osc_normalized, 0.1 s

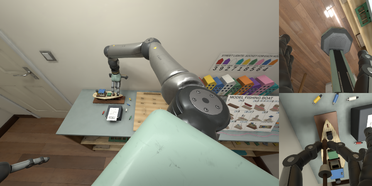R 609 -400 187, -2 5 -100, -51 86 6, 6, tips 0 -14 144, 23 79 145, 0 10 146, -23 77 145. L 428 219 305, 0 0 -100, 0 -100 0, 126, tips 0 76 145, 23 -74 147, 0 -74 147, -23 -74 147. Base. Head -51 49. Camera 99 -66 769, 42 -51 -75, -78 -63 0

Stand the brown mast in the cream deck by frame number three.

[0.007, 0.006, -0.002, 0.000, 0.000, 0.000, 1.00, 0.000, 0.000, 0.000, 0.000, 0.000, 0.000, 0.000, 0.000, 0.000, 0.000, 0.000, 0.000, 0.008, 0.007, -0.004, 0.000, 0.000, 0.000, -1.00, 0.000, 0.000, 0.000, 0.000, 0.000, 0.000, 0.000, 0.000, 0.000, 0.000, 0.000, 0.000, 0.005, 0.004, 0.002, 0.000, 0.000]
